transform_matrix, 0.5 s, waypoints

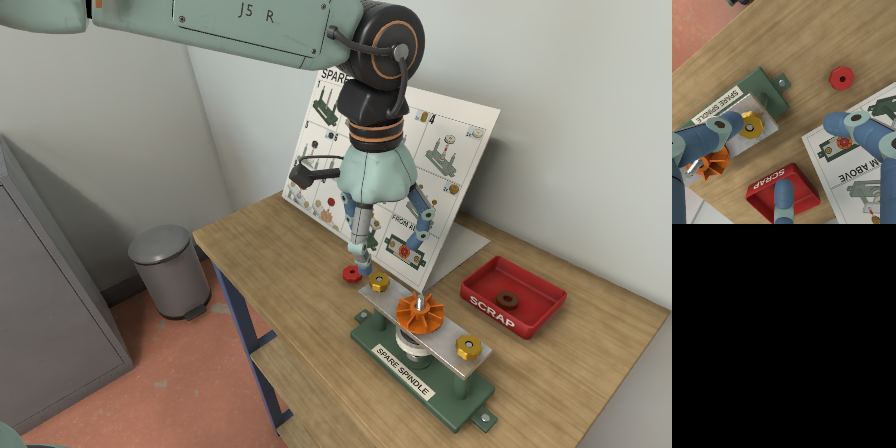R 465 -104 144, -1 0 -100, 91 42 -1, 74, tips 0 -45 147, 38 22 146, -39 23 147. Base. Camera 183 -404 486, 47 65 -59, 77 -63 -9
matrix: -0.417 0.909 -0.007 0.465 0.909 0.417 0.001 -0.104 0.004 -0.006 -1.000 0.144; gripper: 0.074; thumb: 0.000 -0.045 0.147; index: 0.038 0.022 0.146; middle: -0.039 0.023 0.147
base: 0.000 0.000 0.000

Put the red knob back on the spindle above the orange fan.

matrix: -0.985 0.169 -0.012 0.481 0.169 0.986 0.008 -0.035 0.013 0.006 -1.000 0.083; thumb: 0.000 -0.046 0.147; index: 0.039 0.023 0.146; middle: -0.040 0.023 0.147
